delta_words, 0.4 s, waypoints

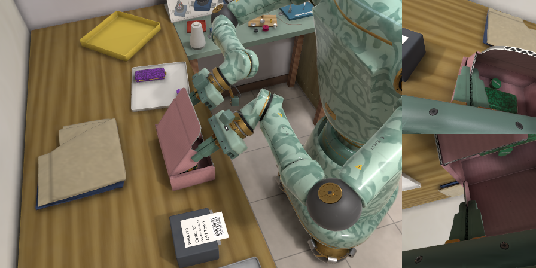R -99 709 688, -83 51 -23, 25 -3 -97, 1. L -52 709 521, -82 50 -27, -33 -4 94, 1. Base. Camera 824, -4 77 64, 100 6 0

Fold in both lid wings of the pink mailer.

R right 11 down 18 away 2 tipnear 4 tipleft 13 close 1 L right 10 down 21 away 3 tipnear 4 tipleft 12 close 1 B500500500
